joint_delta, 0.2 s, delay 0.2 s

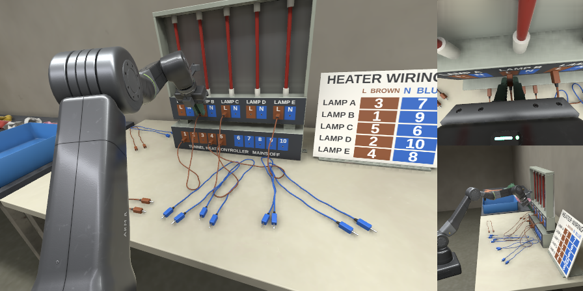R joints -5 52 35 -13 63 25, 849 -41 177, 51 -16 -85, -30 -95 0, 12. Torso joints 322. Base. Camera 44 -176 430, 89 8 -45, 5 -99 -9

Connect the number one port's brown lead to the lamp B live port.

R500501499500502500515 B500500500
